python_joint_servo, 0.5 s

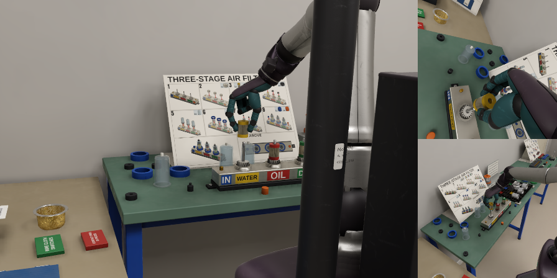R joints 22 14 3 91 37 61 -77, 531 -57 161, 0 0 -100, 73 68 0, 20, tips 15 29 124, 24 64 125, 6 64 125, -10 43 56, -22 42 51. Torso joints 585. Base. Camera -508 519 409, 88 -41 -23, -41 -91 2
arm.servo_j([0.389, 0.243, 0.045, 1.592, 0.645, 1.073, -1.347])
arm.gripper.move(0.020)
arm.move_thumb(0.015, 0.029, 0.124)
arm.move_index(0.024, 0.064, 0.125)
arm.move_middle(0.006, 0.064, 0.125)
arm.move_ring(-0.010, 0.043, 0.056)
arm.move_little(-0.022, 0.042, 0.051)
torso.move(0.585)
base.move(0.000, 0.000, 0.000)

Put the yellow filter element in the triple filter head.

arm.servo_j([0.397, 0.259, 0.044, 1.600, 0.652, 1.060, -1.373])
arm.gripper.move(0.005)
arm.move_thumb(0.017, 0.045, 0.120)
arm.move_index(0.023, 0.056, 0.123)
arm.move_middle(0.006, 0.055, 0.122)
arm.move_ring(-0.011, 0.043, 0.056)
arm.move_little(-0.021, 0.042, 0.051)
